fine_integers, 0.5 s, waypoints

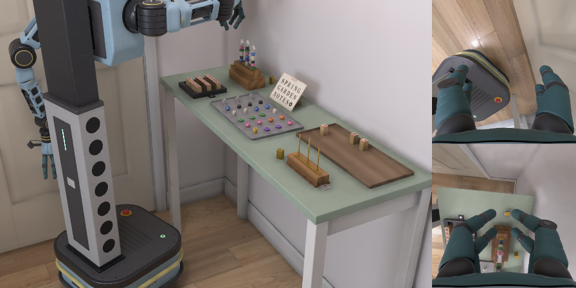R 611 -56 1017, 4 22 -97, 97 -24 -1, 24, tips 19 -20 131, 19 20 131, -19 20 131, -19 -20 131. L -45 348 465, 0 0 -100, 70 71 0, 112, tips 19 66 131, 19 -66 131, -19 -66 131, -19 66 131. Base. Camera -991 -1531 1626, 63 62 -47, 69 -72 -1
61129,-5588,101718,-23516,-18284,-2586,2377,1858,-2009,13134,1857,1988,13105,-1857,2021,13108,-1857,-1993,13126,-4544,34846,46461,-11852,-29066,45,11170,1854,6609,13105,1857,-6608,13105,-1857,-6608,13105,-1857,6610,13103,0,0,0

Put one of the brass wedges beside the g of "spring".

62126,-5874,85649,-23686,-18479,-2452,2380,1858,-2012,13131,1857,1981,13099,-1857,2031,13114,-1857,-1989,13131,-4557,34831,46470,-11852,-29067,42,11170,1854,6610,13104,1857,-6608,13104,-1857,-6608,13104,-1857,6613,13102,-5,-4,-1
